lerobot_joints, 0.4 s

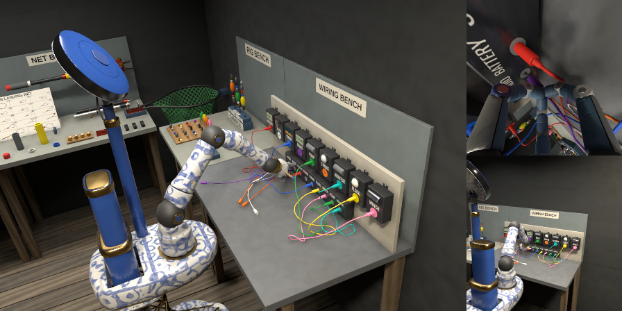R joints -21 41 -12 97 106 29 114, 688 238 863, 59 52 -62, -81 37 -46, 0, tips 0 -7 130, 6 3 134, -10 1 135. Torso joints 439. Base. Camera -93 -1289 1930, 28 83 -49, 92 -37 -10
{"j1.pos": -21.1, "j2.pos": 41.1, "j3.pos": -11.6, "j4.pos": 96.9, "j5.pos": 105.5, "j6.pos": 28.7, "j7.pos": 114.5, "grip.pos": 0, "thumb_x.pos": 0.0, "thumb_y.pos": -7.3, "thumb_z.pos": 130.3, "index_x.pos": 6.1, "index_y.pos": 3.0, "index_z.pos": 134.5, "middle_x.pos": -9.6, "middle_y.pos": 0.9, "middle_z.pos": 134.8, "t1.pos": 439.0, "forward.pos": 0.0, "left.pos": 0.0, "turn_left.pos": 0.0}

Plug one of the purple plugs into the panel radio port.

{"j1.pos": -21.3, "j2.pos": 39.8, "j3.pos": -11.4, "j4.pos": 99.1, "j5.pos": 106.5, "j6.pos": 28.8, "j7.pos": 113.4, "grip.pos": 4, "thumb_x.pos": 0.0, "thumb_y.pos": 1.9, "thumb_z.pos": 123.3, "index_x.pos": -14.4, "index_y.pos": -7.9, "index_z.pos": 114.9, "middle_x.pos": 11.8, "middle_y.pos": -7.2, "middle_z.pos": 115.6, "t1.pos": 439.0, "forward.pos": 0.1, "left.pos": 0.0, "turn_left.pos": 0.0}
